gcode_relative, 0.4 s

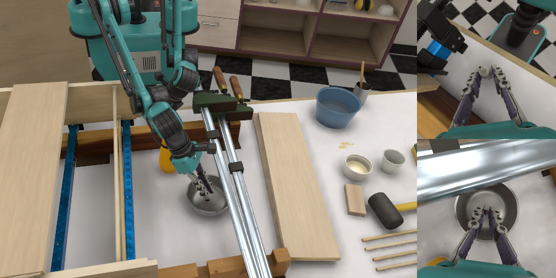R 804 155 43, 24 42 -87, 87 -50 0, 11. L 437 31 46, -40 -38 -83, -70 71 0, 26. Camera 1443 -20 892, -70 18 -69, 19 98 6

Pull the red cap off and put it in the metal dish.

T1 G91 G1 X0.1 Y-0.9 Z-0.9 A0.0 B0.0 C0.0 S27.3
T2 G91 G1 X-0.1 Y0.4 Z0.0 A-0.1 B-0.3 C0.0 S60.0
